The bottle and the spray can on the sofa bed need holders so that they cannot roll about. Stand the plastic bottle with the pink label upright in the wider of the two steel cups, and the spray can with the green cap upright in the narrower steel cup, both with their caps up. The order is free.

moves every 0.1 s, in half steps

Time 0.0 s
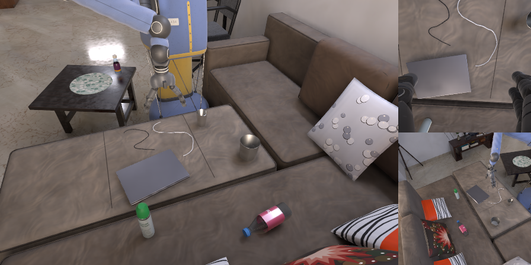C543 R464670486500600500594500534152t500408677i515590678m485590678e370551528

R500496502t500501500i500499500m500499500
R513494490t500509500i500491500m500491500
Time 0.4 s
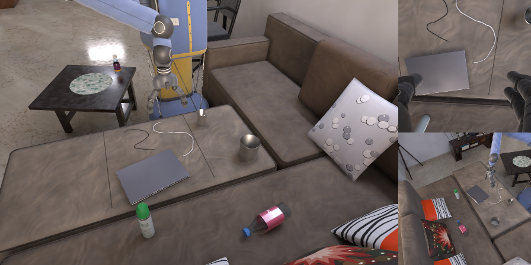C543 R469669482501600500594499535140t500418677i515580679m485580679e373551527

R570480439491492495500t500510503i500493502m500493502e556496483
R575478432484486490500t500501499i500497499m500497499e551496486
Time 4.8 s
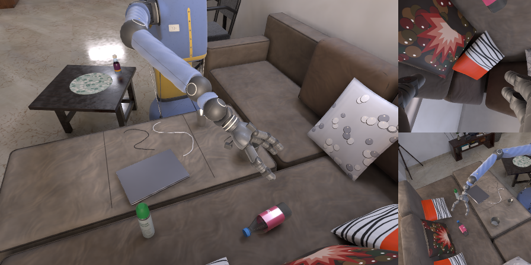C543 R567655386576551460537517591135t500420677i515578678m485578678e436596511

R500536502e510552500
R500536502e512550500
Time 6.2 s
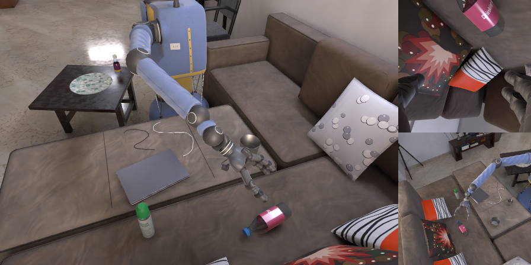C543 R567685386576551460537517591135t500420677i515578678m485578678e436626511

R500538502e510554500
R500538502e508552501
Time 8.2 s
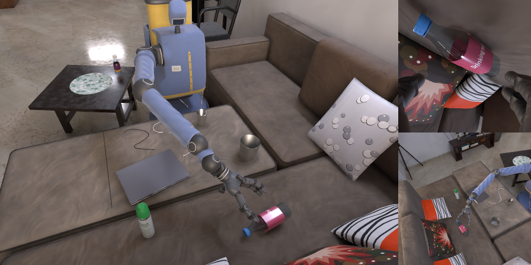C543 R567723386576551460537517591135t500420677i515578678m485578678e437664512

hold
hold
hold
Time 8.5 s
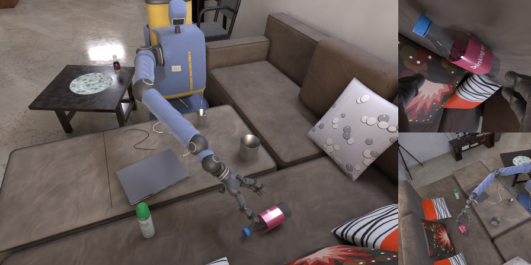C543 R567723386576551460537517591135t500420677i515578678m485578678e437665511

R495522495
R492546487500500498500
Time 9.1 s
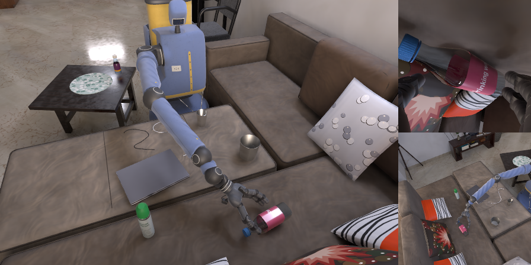C543 R572738381576551461536516592135t500420677i515578678m485578678e450679513

R503516504502500502500
R485504520505494503500
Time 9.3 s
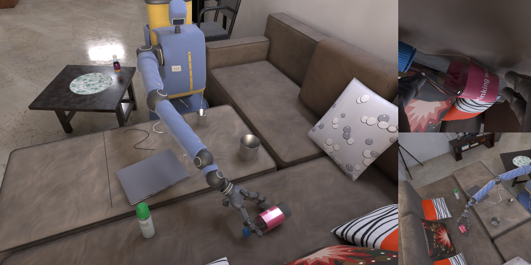C543 R572740380576552461536515592135t500420677i515578678m485578678e452681513

R473498532507492505500
R468500541507492507500
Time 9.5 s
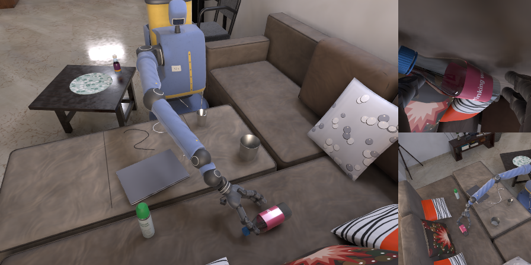C543 R569741384576554465533514593135t500420677i515578678m485578678e446678512

R468498545507490505500
R471500549507490505500
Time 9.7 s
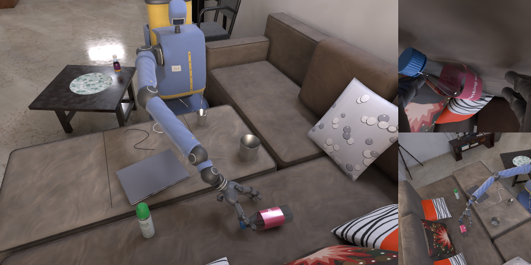C543 R566741389577556468530512595135t500420677i515578678m485578678e439674511

R475500550507490507500
R477498552509490505500e467472499
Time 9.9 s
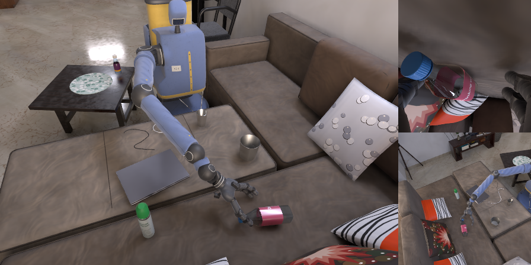C543 R563741394576558472527511596135t500420677i515578678m485578678e433671510

R482500553509490505500e470476501
R483500551507490505500
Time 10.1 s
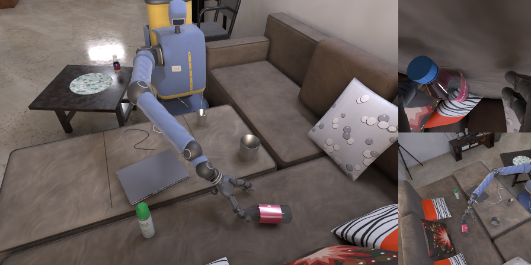C543 R561742400576560476524508597135t500420677i515578678m485578678e428667510

R492500544507492505500
R495500535505494503500
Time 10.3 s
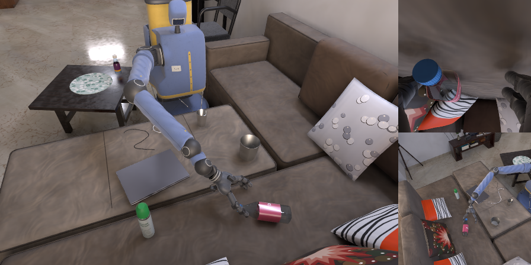C543 R560742405576562480521506598135t500420677i515578678m485578678e425665510

R497498521
R499498508
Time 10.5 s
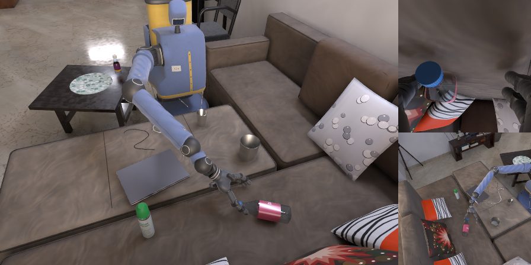C543 R559742407576562481520506598135t500420677i515578678m485578678e424664510

hold
hold
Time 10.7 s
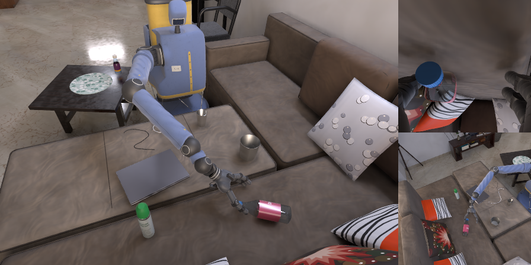C543 R560742408576562481519505598135t500420677i515578678m485578678e424664510

hold
R509494491498500502500t500506500i500495500m500495500
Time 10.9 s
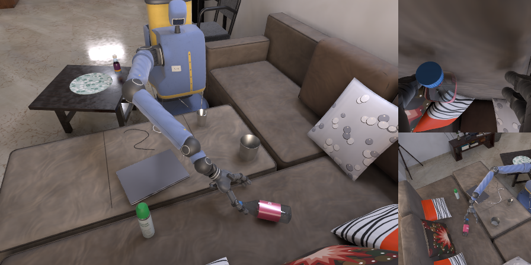C543 R559742407576563482519505598135t500420677i515578678m485578678e424664510

R517494479495502505500t500507500
R525494476493502505500i500495500m500495500
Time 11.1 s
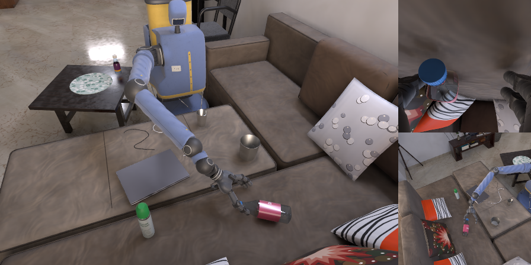C543 R561742405575563480519507598127t500425677i515574678m485574678e428664511

R522492474491504505500i500495500m500495500
R522492474491504505500i500494500m500494500
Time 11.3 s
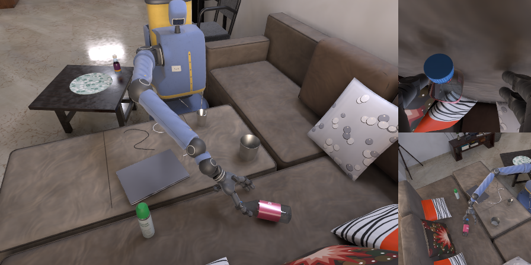C543 R564742402573564478520511597123t500427677i515572678m485572678e433664511

R522492474490504503500t500501500i500494500m500494500
R522494474492504503500t500502500i500494500m500494500
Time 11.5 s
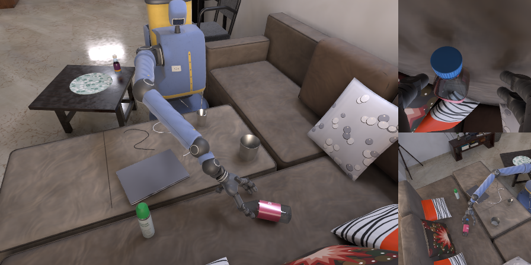C543 R566741399572565475521514597118t500427677i515568678m485568678e438665512

R522494474493502505500t500503500i500494500m500494500
R521492477493502505500t500504500i500494500m500494500
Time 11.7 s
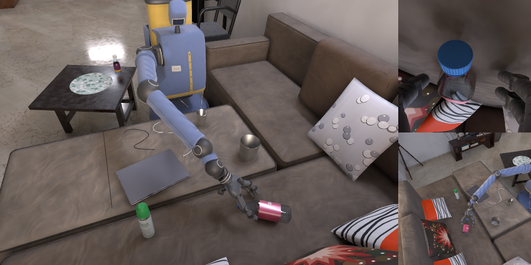C543 R568741396571565473521517596113t500429677i515565678m485565678e444666512

R519492479492504503500t500504500i500494500m500494500
Rt500504500i500494500m500494500
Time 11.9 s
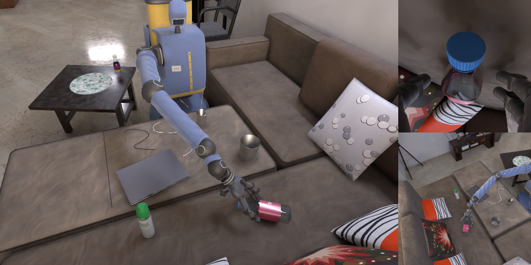C543 R570740393570565471522519596108t500431677i515561678m485561678e448668513

R504496497t500504500i500494500m500494500
Rt500504500i500494500m500494500
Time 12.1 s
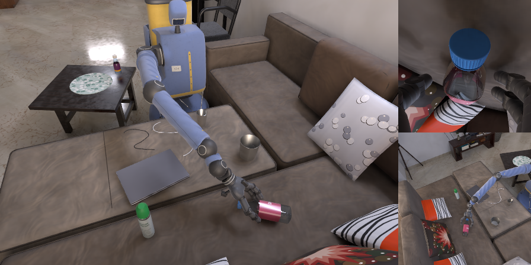C543 R571740392569565470523520595102t500434677i515558678m485558678e449668514

R500498502t500505500i500494500m500494500
Rt500505500i500494500m500494500
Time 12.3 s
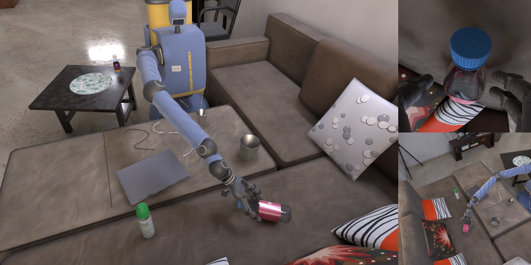C543 R571740392569565470523520595096t500436677i515554678m485554678e449668514

R500498502t500505500i500495500m500495500
Rt500505500i500495500m500495500
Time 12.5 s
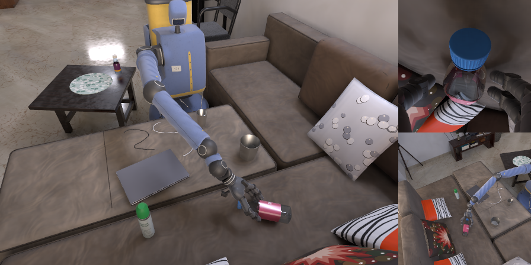C543 R571741392569565470523520595089t500439677i515551678m485551678e449668514

Rt500505500i500495500m500495500
Rt500505500i500495500m500495500
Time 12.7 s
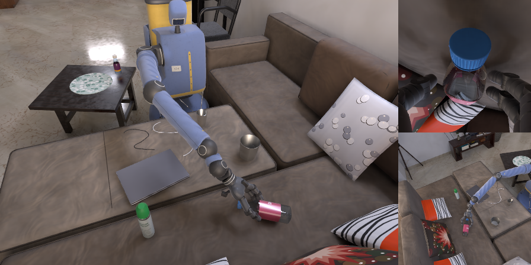C543 R571741392569565470523520595084t500442677i515548678m485548678e449668514

R500498502t500504500i500495500m500495500
Rt500505500i500495500m500495500
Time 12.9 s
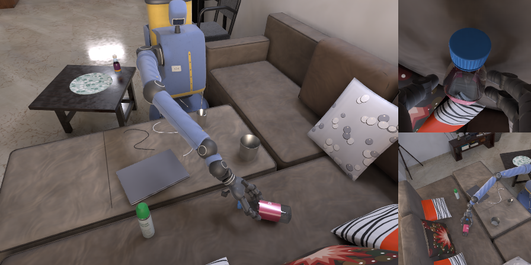C543 R571741392569565470523520595078t500445677i515546678m485546678e449668513

R500498502t500505500i500495500m500495500
Rt500505500i500495500m500495500
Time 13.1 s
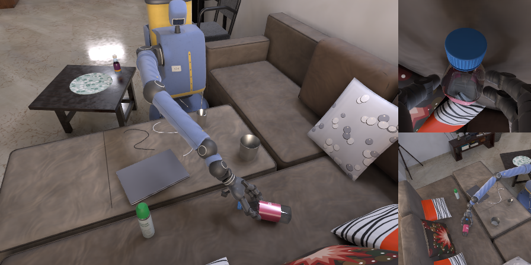C543 R571741392569565470523520595073t500448677i515543678m485543678e449668514

Rt500505500i500495500m500495500
R500498502t500505500i500495500m500495500
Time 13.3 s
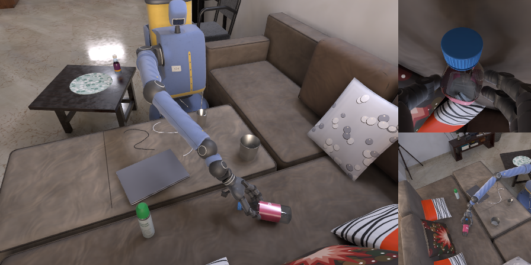C543 R571741392569565470523520595068t500450677i515541678m485540678e449668513

Rt500500499i500501500m500495500
Rt500499500i500501500m500495500
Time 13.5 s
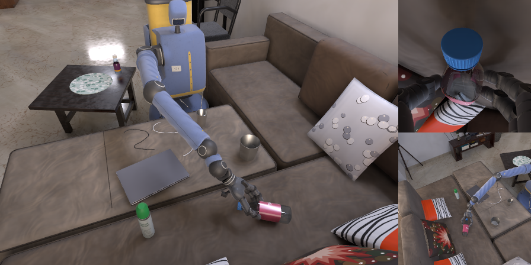C543 R571741392569565470523520595066t500451677i515540678m485538678e449668513

Rt500501500i500499500m500501500
R500498502t500506500i500496500m500499500
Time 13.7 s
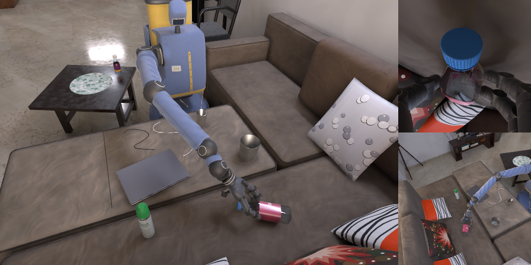C543 R571741392569565470523520595067t500450677i515541678m485536678e449668514

Rt500510499i500493499m500496499
R500500502t500512499i500492499m500493499
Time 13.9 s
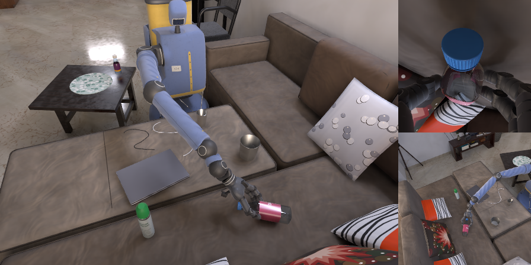C543 R571741392569565470523520595064t500452676i515540678m485537678e449668513

Rt500510499
Rt500511499i500491499m500492499
R498500502
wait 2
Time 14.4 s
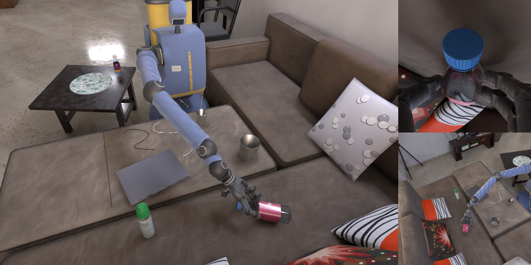C543 R571741392570565470523520595062t500453677i515539678m485536678e449668513

R500478502
R501452504
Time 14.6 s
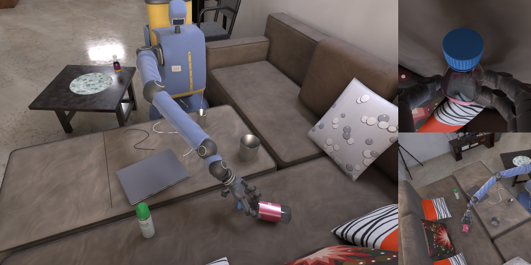C543 R571740392569565470523520595062t500453677i515539678m485536678e449668514

R500420516502502502500
R500404528508504501500
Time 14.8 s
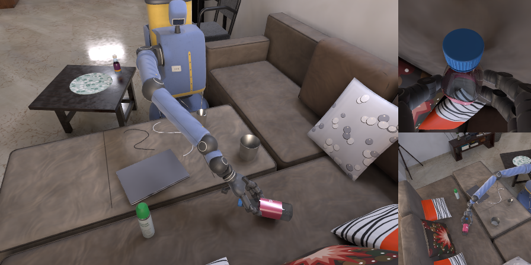C543 R571733393569566470523519595062t500453677i515539678m485536678e448662514

R502410538520508499500
R504432542530512498500
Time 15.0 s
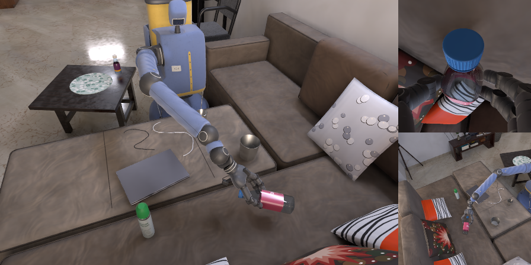C543 R571722397569567472527513596062t500453677i515539678m485536678e446656515

R506446540534514499500
R503456534534514499500
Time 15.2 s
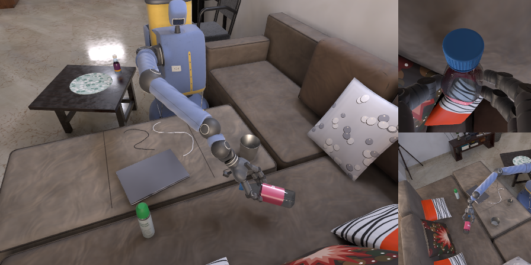C543 R571717401568570477532501595062t500453677i515539678m485536678e447652516

R503458532534514499500e538488512
R500462528535516501500
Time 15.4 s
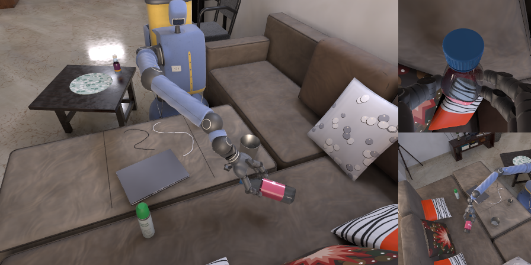C543 R571713405567572482537488592062t500453677i515539678m485536678e449650517

R502464530533516503500
R505464532533516503500
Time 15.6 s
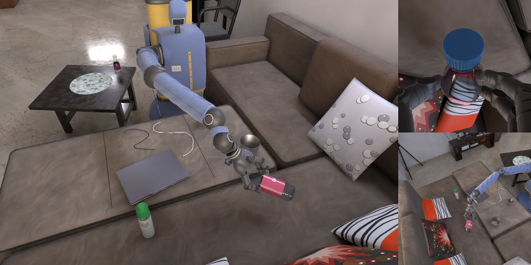C543 R572709408566574487543477587062t500453677i515539678m485536678e453648519

R503464532533516503500
R503464532533518503500
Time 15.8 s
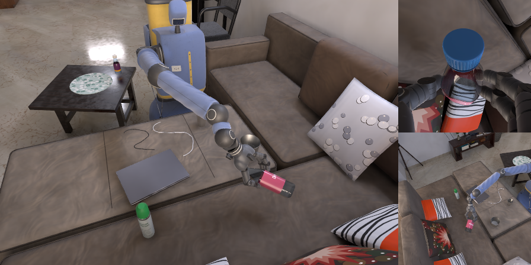C543 R572705411565576492549467581062t500453677i515539678m485536678e458647520

R503466534533518505500
R503468536533518505500
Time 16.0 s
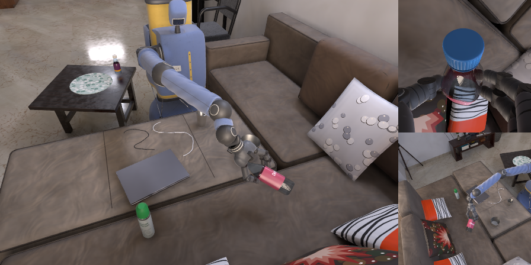C543 R572702414563577497555458572062t500453677i515539678m485536678e463647522

R503470536531518507500
R501472534531518507500
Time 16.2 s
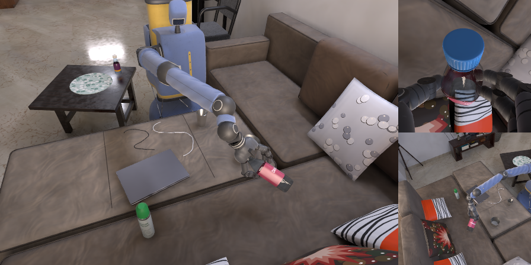C543 R572699418562579502560451563062t500453677i515539678m485536678e469647525

R504474538531520507500
R502476538529520508500
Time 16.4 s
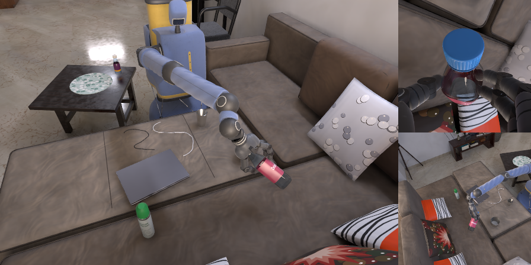C543 R572696422560580507566445552062t500453677i515539678m485536678e474647527

R502476540530520510500e522502511
R502476540530520510500e509496507
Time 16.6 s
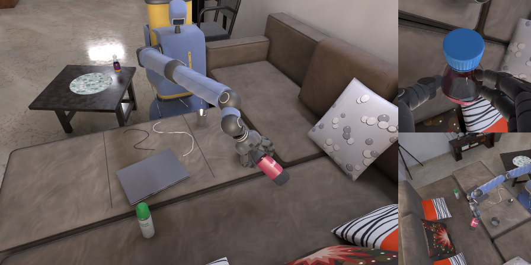C543 R573693426558580511571443540062t500453677i515539678m485536678e476646528

R500476540530520510500e505492505
R500478540528518510500e501490504
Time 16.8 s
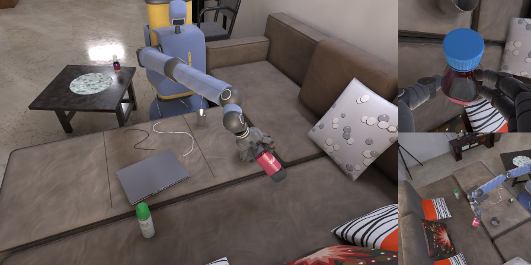C543 R573691430557581516576441527062t500453677i515539678m485536678e476643529

R502482542528518510500e509498505
R502482542530520512500e517506508
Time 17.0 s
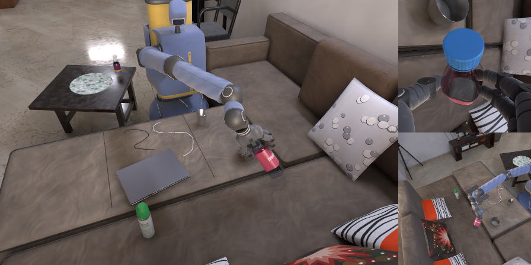C543 R573689434555581520580442515062t500453677i515539678m485536678e476641530

R502482542528520512500e509500505
R500484542528520512500e505498503
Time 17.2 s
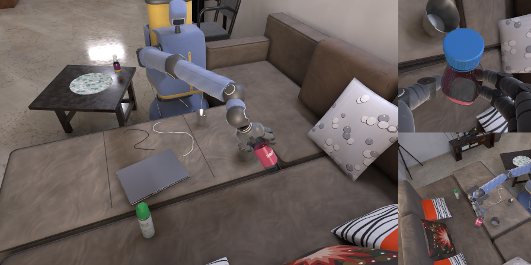C543 R574687439553581525584445502062t500453677i515539678m485536678e477640531

R500484540528520512500e513506504
R504486540526520514500e509500505
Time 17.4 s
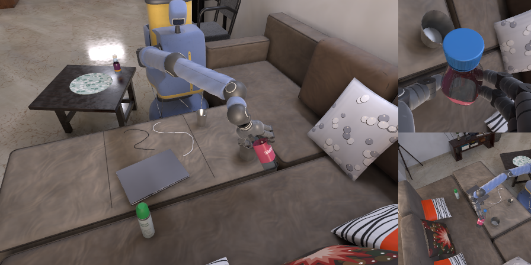C543 R573686443551581530586449490062t500453677i515539678m485536678e477639532

R502488542526522514500e501494504
R498486543526522514500e496492501
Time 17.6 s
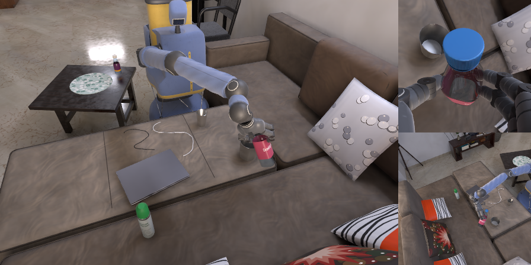C543 R574685447550580533587456478062t500453677i515539678m485536678e476636532

R500490542526520514500e498496500
R503492544527520516500e507500503
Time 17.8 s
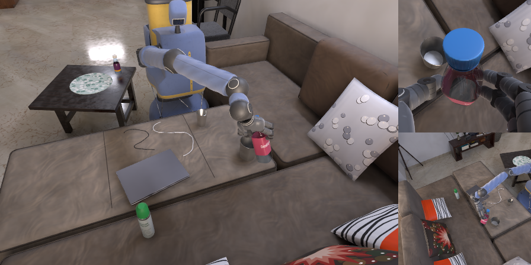C543 R574684452548579537587463467062t500453677i515539678m485536678e475634533

R505492544527522516500e502498502
R505492544525520516500e500498502
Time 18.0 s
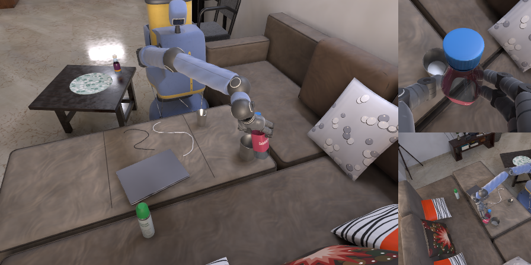C543 R574683456547578541585472456062t500453677i515539678m485536678e475632533

R501494544525520516500e500498500
R502496550525520516500e492492499
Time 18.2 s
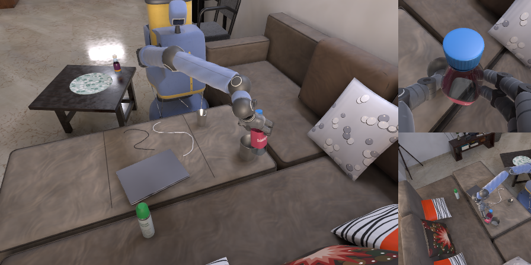C543 R574683461545577545583482447062t500453677i515539678m485536678e474631534

R501498562525520518500e482484499
R501498573523518517500e480482499
